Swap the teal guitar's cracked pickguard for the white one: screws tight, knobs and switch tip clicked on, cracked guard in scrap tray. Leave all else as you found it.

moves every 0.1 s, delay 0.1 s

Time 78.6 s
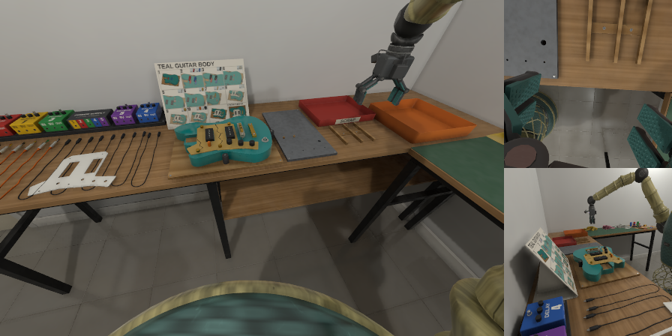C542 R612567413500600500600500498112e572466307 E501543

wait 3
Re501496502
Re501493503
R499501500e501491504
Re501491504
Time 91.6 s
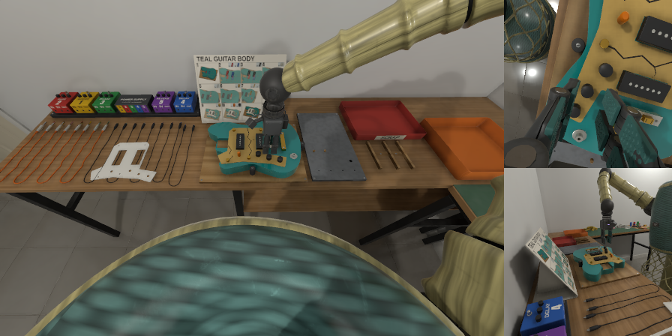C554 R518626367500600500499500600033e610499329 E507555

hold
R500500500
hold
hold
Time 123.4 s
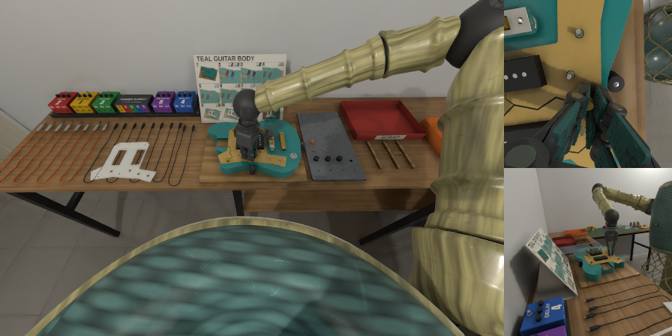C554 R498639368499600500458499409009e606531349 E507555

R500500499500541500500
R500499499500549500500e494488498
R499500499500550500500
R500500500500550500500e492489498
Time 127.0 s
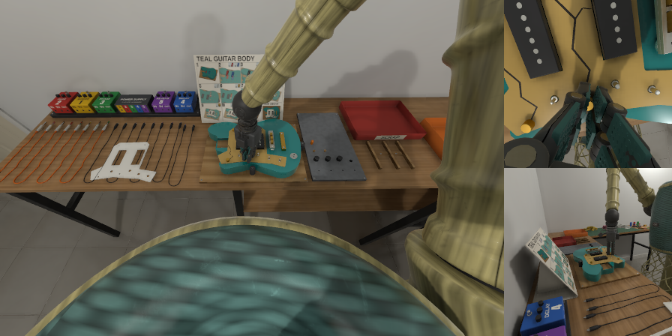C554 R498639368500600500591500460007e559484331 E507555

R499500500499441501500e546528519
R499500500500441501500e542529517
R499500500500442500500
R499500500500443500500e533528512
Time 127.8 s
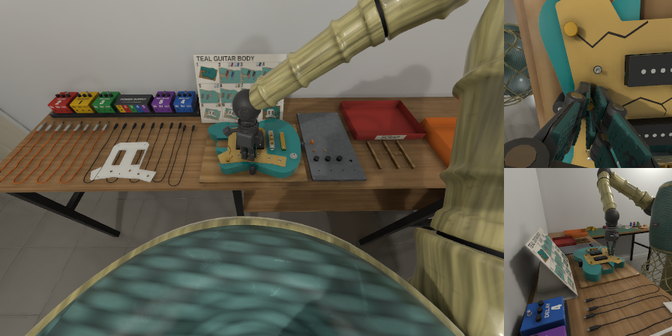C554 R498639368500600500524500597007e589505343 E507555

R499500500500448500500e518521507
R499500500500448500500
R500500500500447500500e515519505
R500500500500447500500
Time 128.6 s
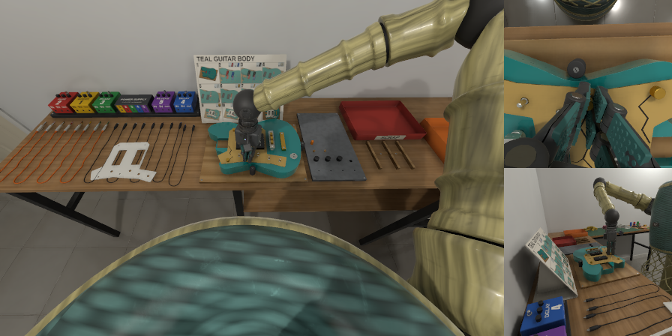C554 R498639368499600500402499521007e601522347 E507555

R500500500500450500500e508514503
R500500500500450500500e508515503
R500500500500449500500e505515503
R499500500500450500500
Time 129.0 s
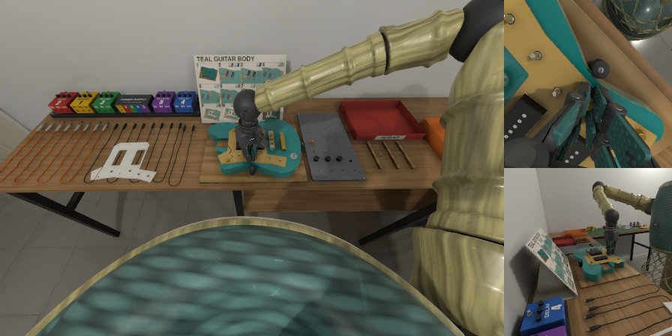C554 R499639368499600500415499447007e605528348 E507555

R499500500500460500500e503509502
R499500500500479499500
hold
hold
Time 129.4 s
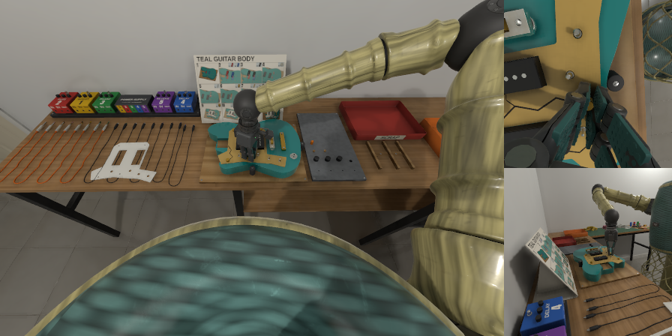C554 R498639368499600500457499410007e607532349 E507555

R500500500500501500512
R500500500500504500500
R499500500500521500500e498495499
R499499500500540500500e495492499
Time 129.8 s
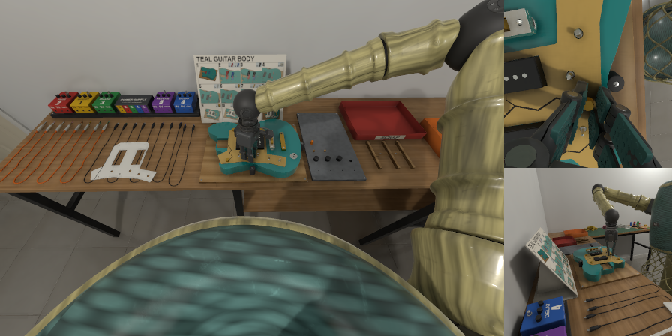C554 R499639368499600500455499411020e607532349 E507555

R500499499500549500500
R500500499500550500500e494488498
R500500500500550500500
R500500500500550500500e492489498
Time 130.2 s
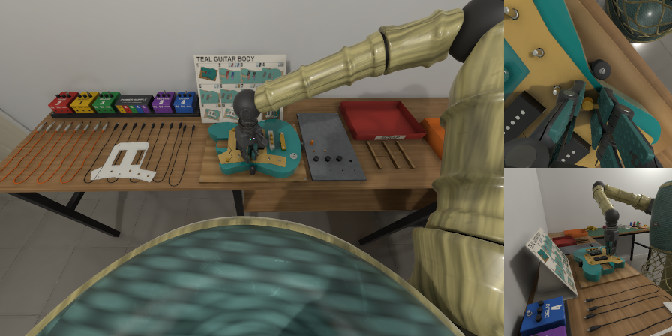C554 R498639368499600500409499459019e605527348 E507555

R499500500500550500500
R500499500500551500500e491486497
R500499500500552500500
R500500500500552500500e491484496
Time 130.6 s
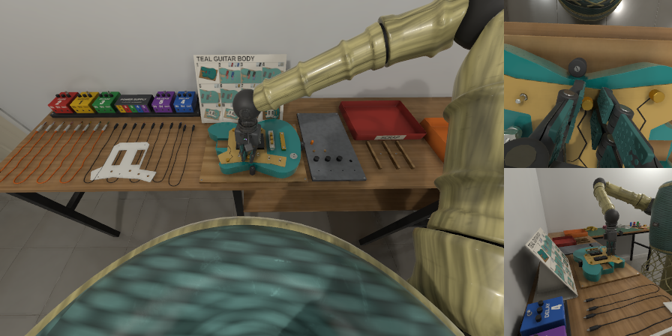C554 R498639368499600500406499535019e601521347 E507555

R499500500500552500500
R500500500500553500500e488483496
R500499499500553500500
R500499499500552500500e485482494
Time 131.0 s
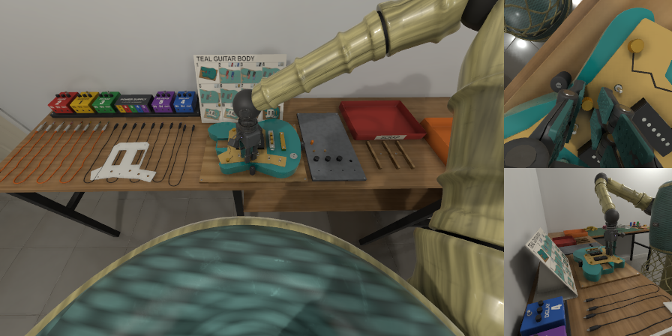C554 R499639368499600500460500592019e596514345 E507555

R500500500500552500500
R499500500500552500500e482480493
R499499500500554500500
R500499500500555500500e477477491
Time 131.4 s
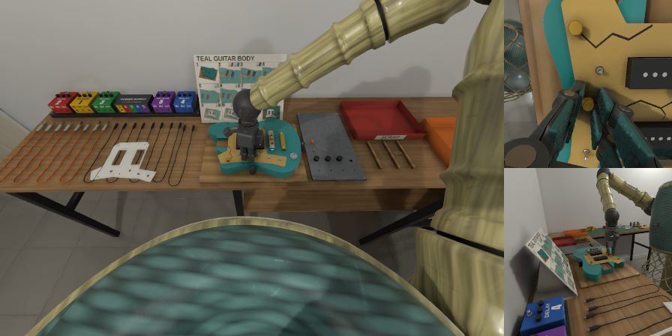C554 R498639368500600500538500592019e588505342 E507555

R500499500500555500500
R500500500500555500500e472477489
R499500500500556500500
R499500499500557500500
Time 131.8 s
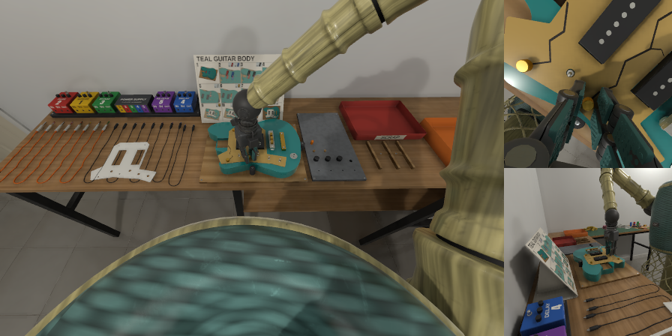C554 R498639368500600500594500533019e576494338 E507555

R500499500500557500500e463477485
R500499500500557500500
R501500500500557500500e461481483
R500500499500557500500
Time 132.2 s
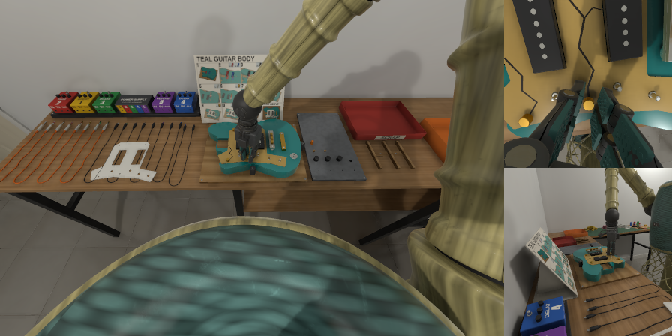C554 R498639368500600500585500448019e559484331 E507555

R499499499500557500500
R500499500500552500480e466490485
R500500500500529500500
R500500501500502500500
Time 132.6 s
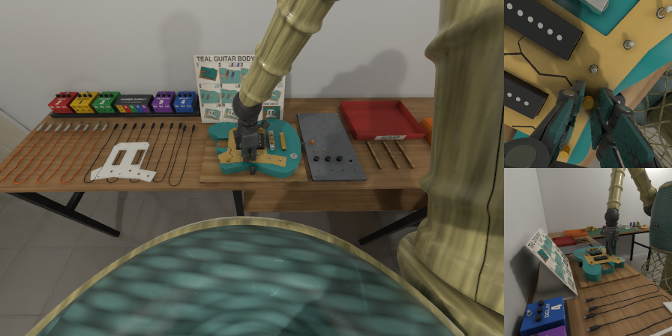C554 R499639368500600500517500402019e543478324 E507555

R500500499500474500500
R499500499500453500500e534510515
R499500500500444500500
R500500500500442501500e545517519
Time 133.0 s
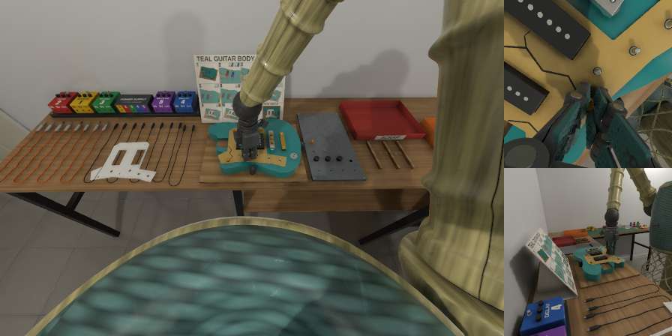C554 R499639368500600500546500411008e548480326 E507555

R499500500499441501500
R499500500499441500500e547524519
R499500500500442501500
R499500500500442501500e543527517
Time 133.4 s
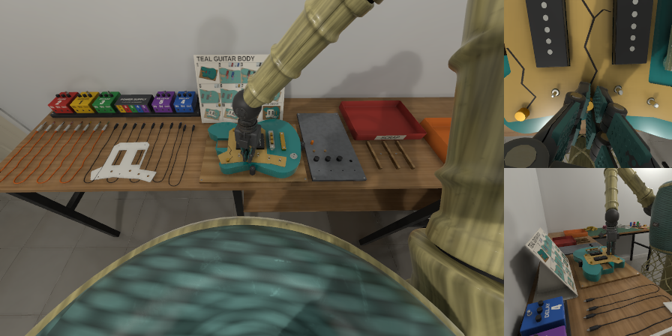C554 R498639368500600500598500479008e566487334 E507555

R499500500500443501500
R499500500499444501500e535528514
R499500500499445500500e532528512
R499500500500445500500
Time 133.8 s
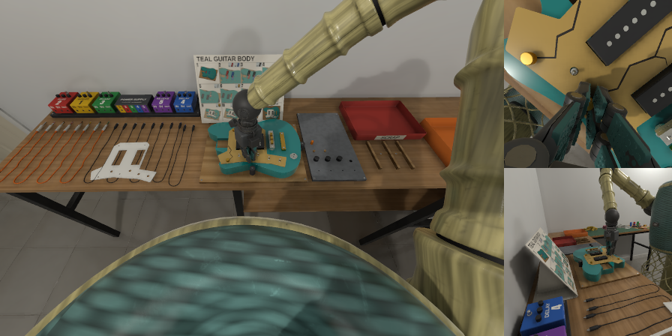C554 R498639368500600500579500561008e581498340 E507555

R499500500500446500500e525525509
R499500500500447500500
R500500500500447500500e519522507
R499500500500447500500
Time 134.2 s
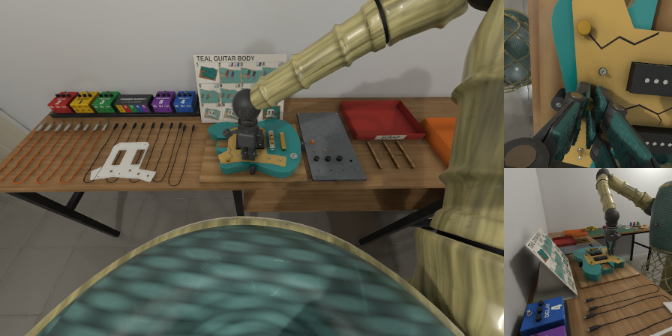C554 R498639368500600500509500600008e591508344 E507555

R499500500499448500500e516520506
R499500500499448500500
R499500500500448500500e514517504
R499500500500449500500
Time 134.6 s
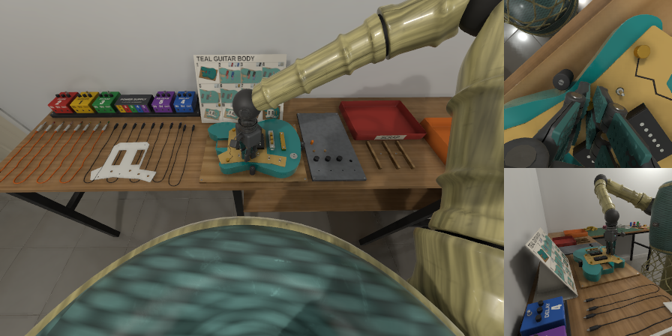C554 R498639368500600500434500575008e598517346 E507555

R500500500500450500500e511516503
R499500500500450500500
R499500500500450500500e510515503
R499500500500450500500
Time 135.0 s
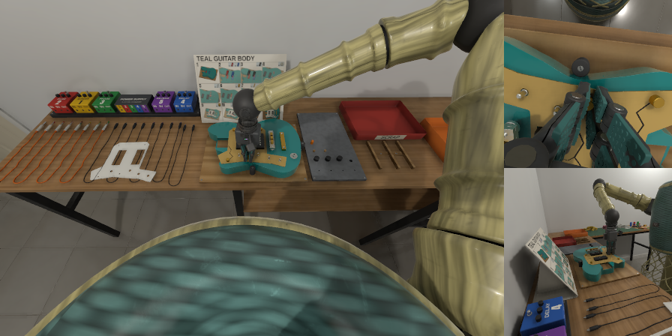C554 R498639368500600500400500507008e602523348 E507555

R499500500500449500500e509512502
R499500500500450500500e507515503
R499500500500450500500
R500500500500455500500e505509501
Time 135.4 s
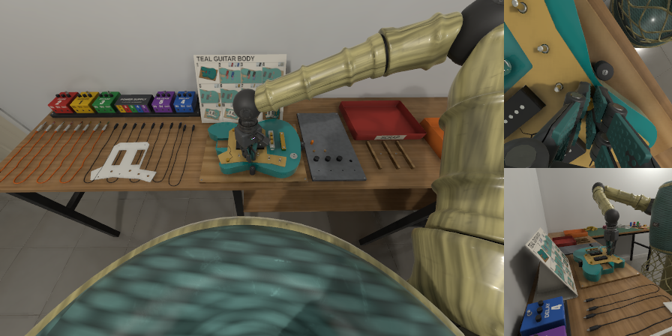C554 R498639368499600500423500436008e606530349 E507555

R499500500500473500500
hold
hold
R499500500500500500511
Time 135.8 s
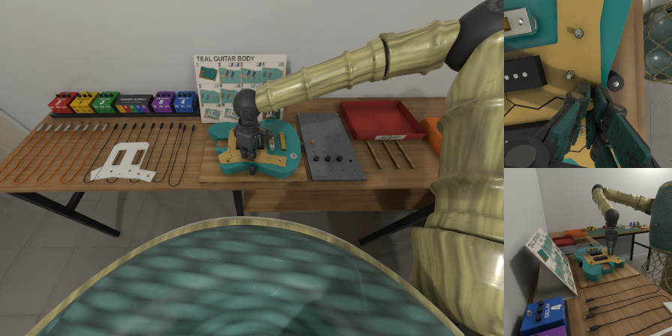C554 R498639368499600500457500410008e607532349 E507555

hold
hold
hold
hold
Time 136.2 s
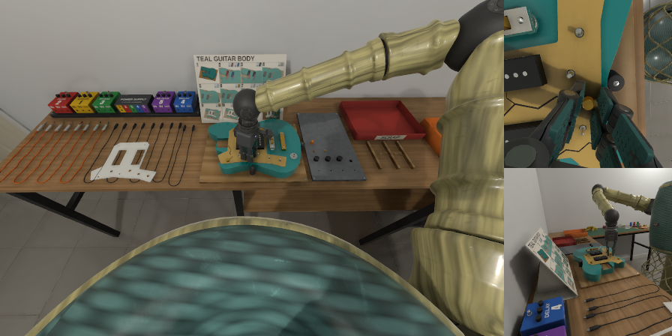C554 R498639368499600500457500410019e607532349 E507555

R500500500500514500500e499498500
R500500500500534500500e497494499
R500499500500546500500
R500499499500550500500e494489498
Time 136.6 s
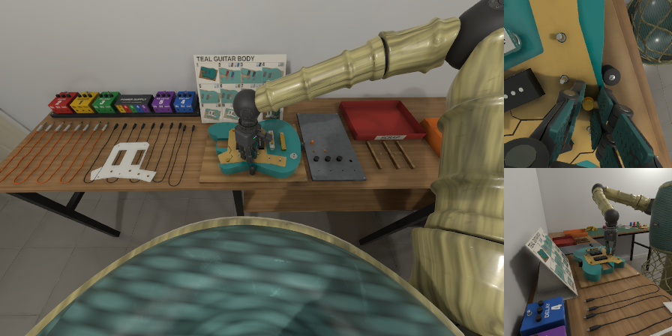C554 R498639368499600500430499429019e607531349 E507555

R500499499500550500500
R500500500500550500500e493489498
R500500500500550500500
R499500500500550500500e492487498
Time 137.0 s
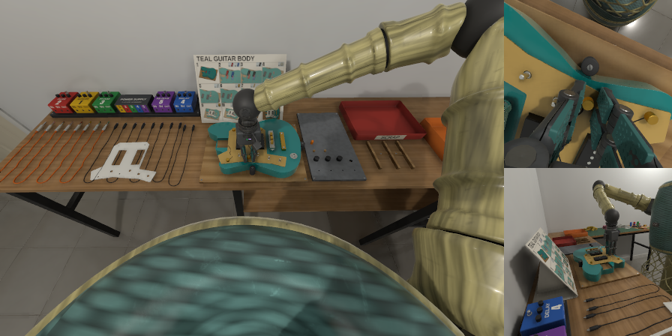C554 R498639368500600500400500498019e604525348 E507555

R499499500500550500500
R500500500500551500500e492486497
R500500500500552500500
R500500500500552501500e489484496
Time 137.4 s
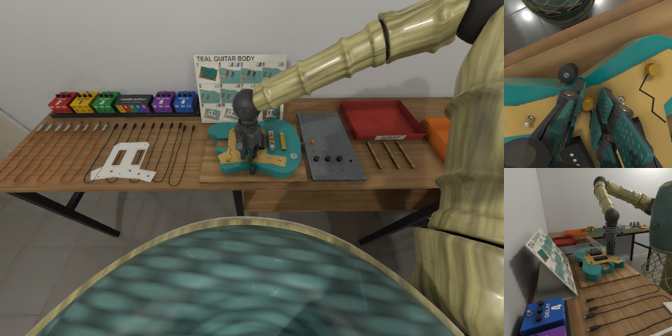C554 R499639368500600500427500569019e600519347 E507555

R500499500500552500500
R500499499500552500500e487482495
R499499500500552500500
R500500500500553500500e484482494
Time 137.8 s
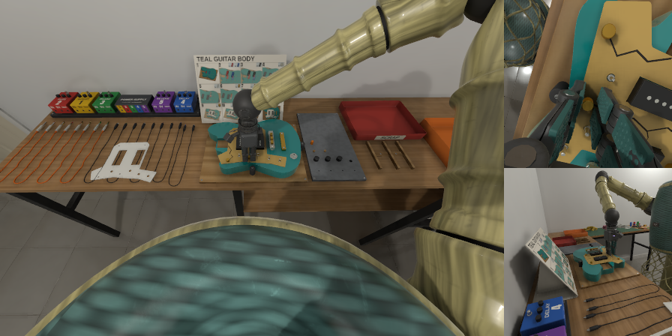C554 R498639368499600500499500600019e594512345 E507555

R500499500500553500500
R500500499500554500500e479478492
R499499500500555500500
R499500500500555500500e474476490
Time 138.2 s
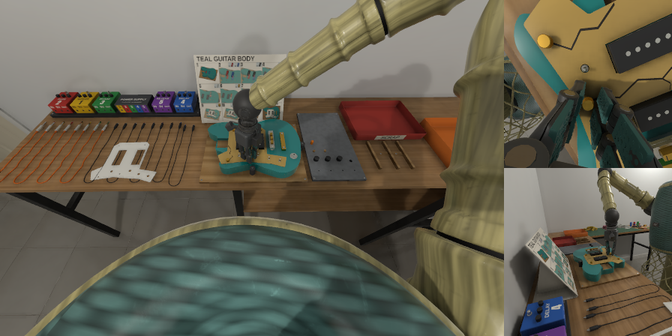C554 R498639368500600500572500569019e586502342 E507555

R500500500500555500500
R500500500500557500500e468476487
R500499500500557500500
R500499500500557500500
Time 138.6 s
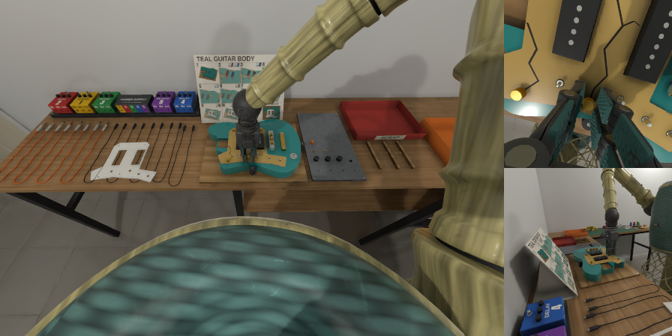C554 R498639368500600500599500490019e573492336 E507555

R500499499500557500500e460479483
R499500499500557500500
R500500500500558500500e460484483
R500499500500557500481
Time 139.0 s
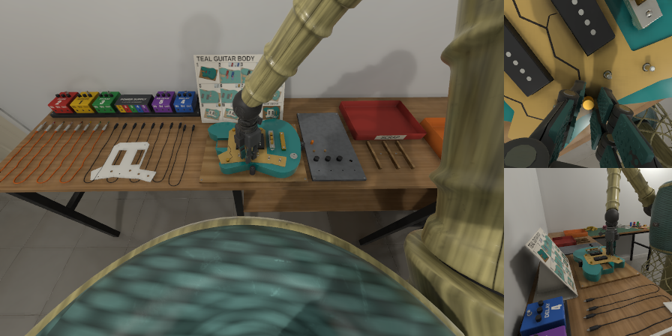C554 R498639368500600500555500417019e554482329 E507555

R500499500500541500500
R500500500500516500500
R499500500500488500500
R499500500500462500500e529508513
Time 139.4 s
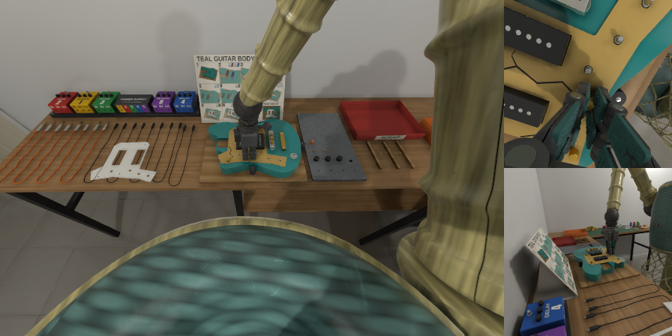C554 R499639368500600500513500401008e543478324 E507555

R499500500500447500500
R500500500500442500500e545517519
R499500500499441500500
R499500500499441501500e547524519
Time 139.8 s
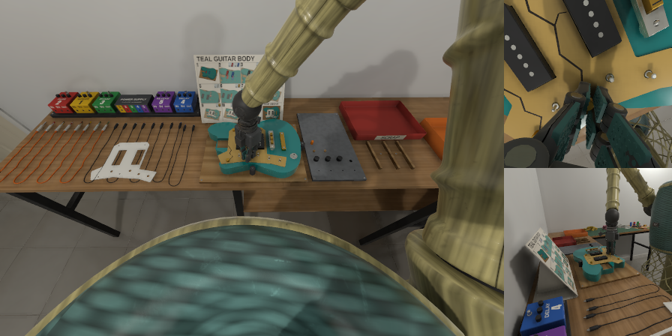C554 R499639368500600500579500438008e557483330 E507555

R499500500499441501500e546526518
R499500500500441501500e544528518
R499500500500442501500
R499500500499443501500e536528514
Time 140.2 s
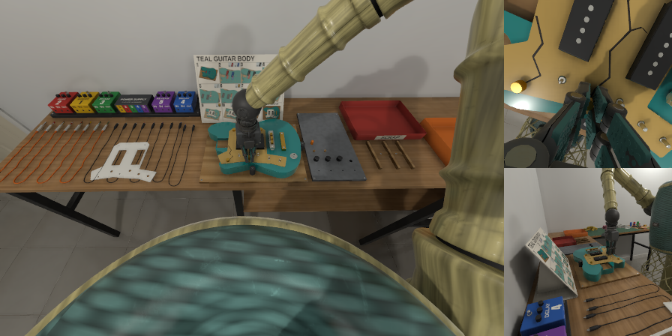C554 R498639368500600500597500522008e574493337 E507555

R499500500499444500500e534529512
R499500500500445500500
R499500500500445501500e525525509
R499500500499446501500e524526509
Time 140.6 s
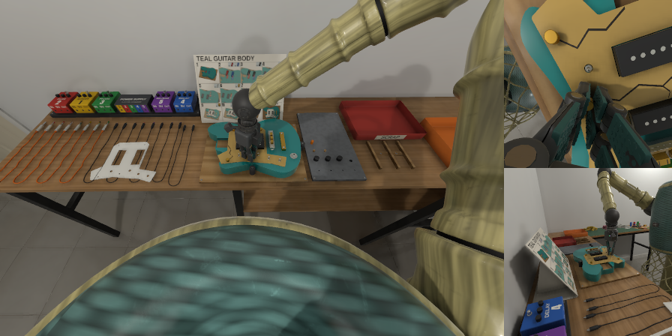C554 R498639368500600500547500588008e587503342 E507555

R500500500499447500500e521523508
R500500500500447500500
R499500500500448500500e516520505
R499500500500448500500
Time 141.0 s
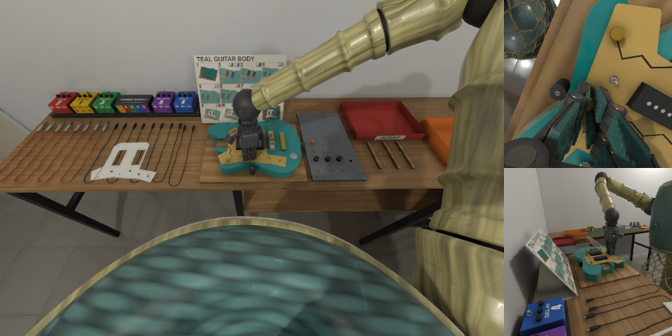C554 R499639368500600500469500595008e595513345 E507555

R500500500500447500500e513518504
R500500500500448500500
R500500500500450500500e511516504
R499500500500450500500
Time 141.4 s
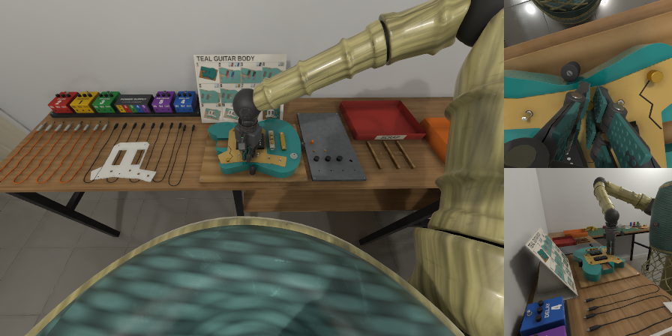C554 R499639368500600500410500544008e601521347 E507555

R499500500500450500500e509515503
R499500500500450500500
R500500500500450500500e508514502
R500500500500450500500
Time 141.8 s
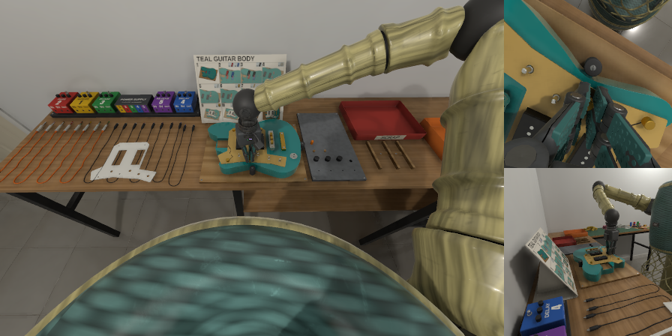C554 R498639368499600500405500469008e604527348 E507555

R500500500500450500500e506512502
R499500500500450500500e506513502
R499500500500463500500
R499500500500484500500
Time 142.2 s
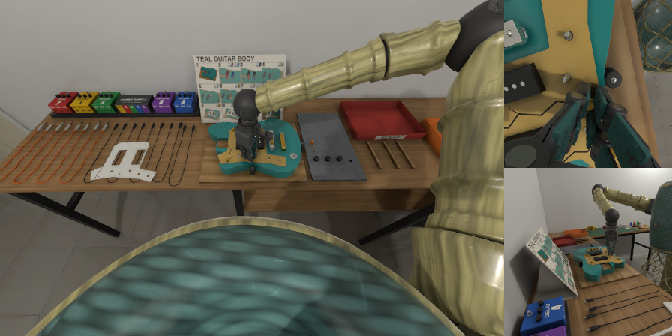C554 R498639368499600500450499413008e607532349 E507555

hold
hold
R500500500500500500511
hold
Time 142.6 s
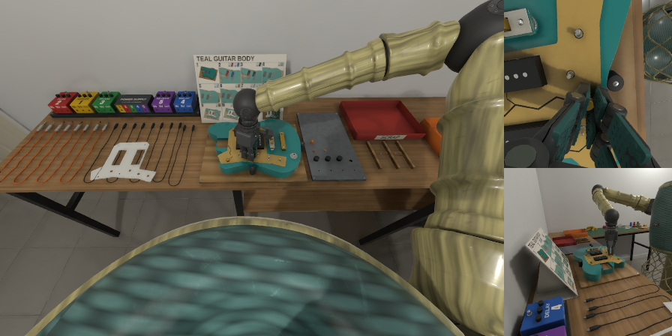C554 R498639368499600500457499410008e608533349 E507555

hold
hold
R499500500500505500500
R499500500500524500500e497497500
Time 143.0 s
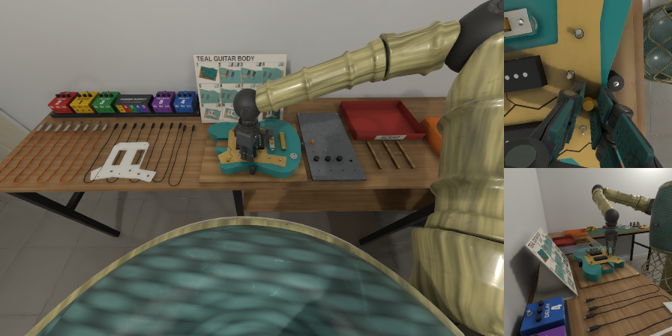C554 R499639368499600500456499410019e608533349 E507555

R500499500500542500500
R500499500500549500500e495488498
R500499499500550500500e494491499
R500500499500551500500
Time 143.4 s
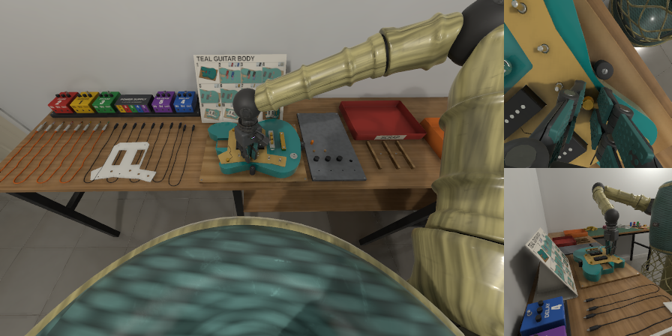C554 R498639368499600500412499452019e606529349 E507555

R500500500500551500500e493488498
R499499500500551500500
R500500500500551500500e492487497
R500500500500551500500
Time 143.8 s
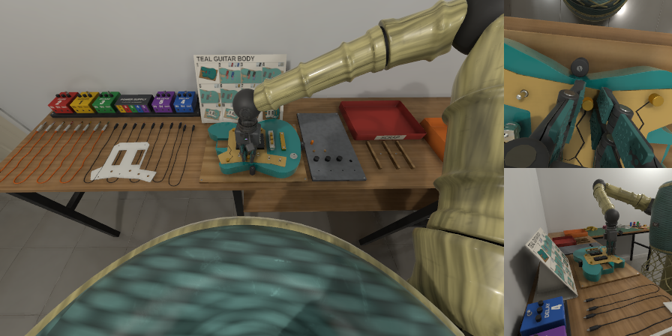C554 R498639368500600500404500528019e603524348 E507555

R500500500500551500500e491486497
R500499500500551500500
R499500499500550500500e490485497
R499500500500550500500
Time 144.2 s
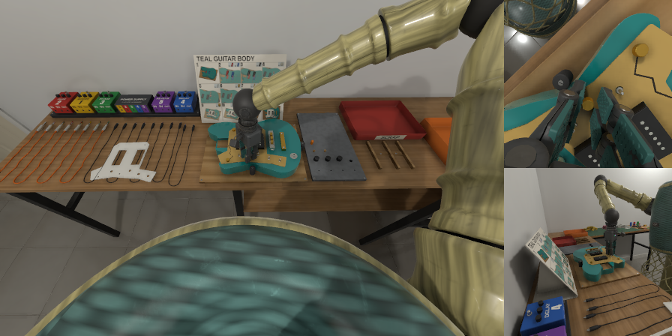C554 R498639368500600500452500588019e598517346 E507555

R500500500500552500500e487482495
R500499500500553500500
R500499499500553500500e484480493
R500499500500553500500
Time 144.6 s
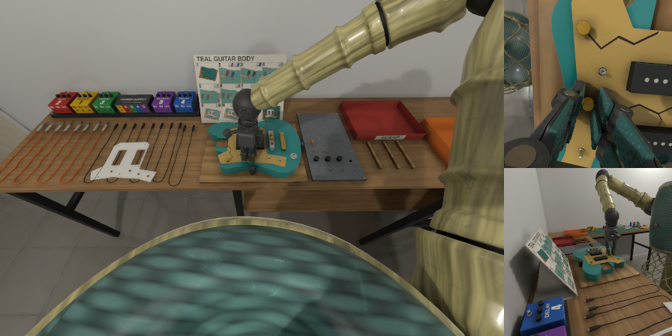C554 R498639368499600500529500596019e592509344 E507555

R500500500500554500500e479478492
R499499500500555500500
R499500500500556500500e474476490
R500500500500555500481
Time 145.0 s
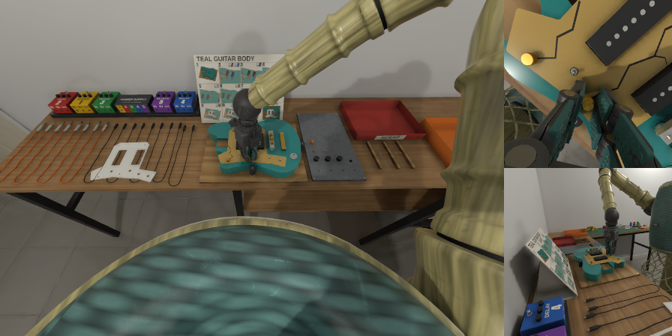C554 R498639368499600500591501542019e583499340 E507555

R500500500500538500500
R500499500500513500500
R499499500500485500500e513509504
R500499500500461500500
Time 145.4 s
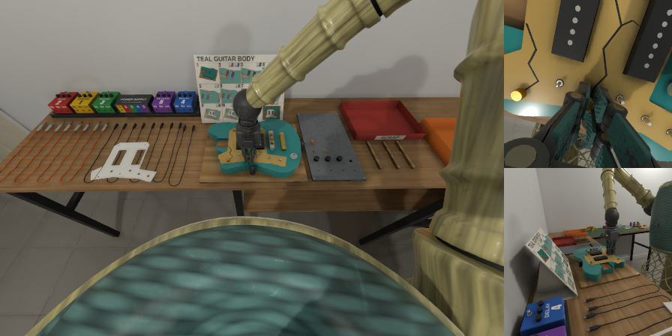C554 R499639368500600500600500503008e574492337 E507555

R500499500500448501500e531523511
R500499500500445500500e531526512
R499498500500445500500
R499498500500446500500e524524508
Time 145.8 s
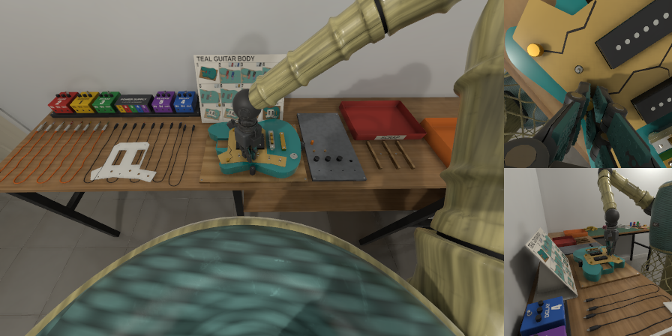C554 R499639368500600500570500572008e585502341 E507555

R499498500500446500500
R499498500499447500500e520522507
R499498500500448500500
R500498500500448501500e517518504
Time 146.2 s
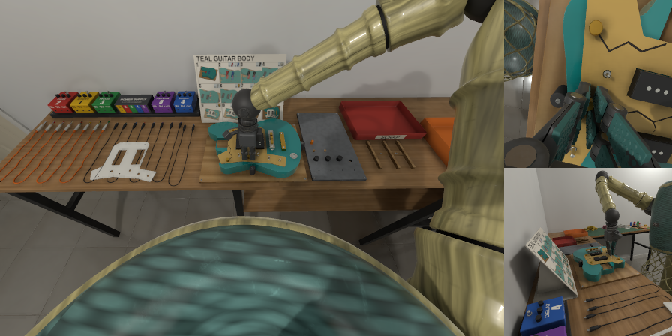C554 R498639368500600500495500600008e594511345 E507555

R499498500500449500500e515520505
R500498500500450500500
R500497500500450500500e512515503
R499497500500449500500
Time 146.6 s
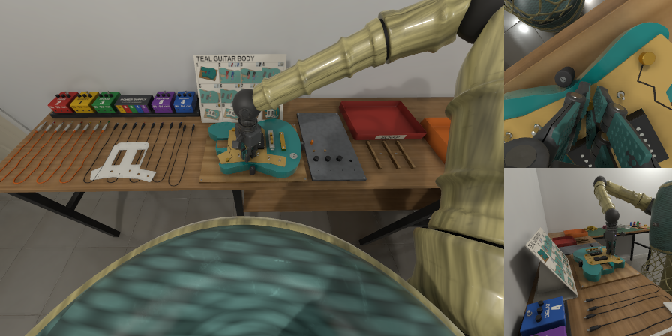C554 R498639368500600500426500567008e600519347 E507555

R499497500500449500500e510514502
R499497500500449500500
R500499500500449500500e508513502
R500500500500449500500e507515503
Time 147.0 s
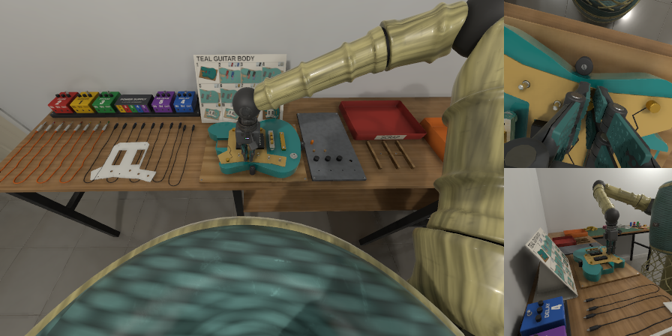C554 R498638368499600500400499496008e604525348 E507555

R500501499500449500500
R500500499500450500500e505513502
R500499499500450499500
R500500500500457500500e504509501
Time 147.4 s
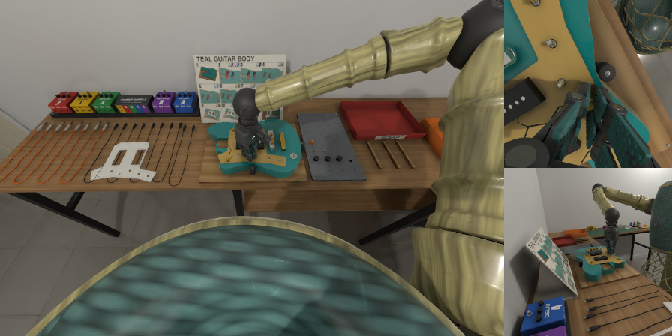C554 R498638368499600500431500427008e607531349 E507555

R499500500500477500500
hold
hold
R500494500500500500500
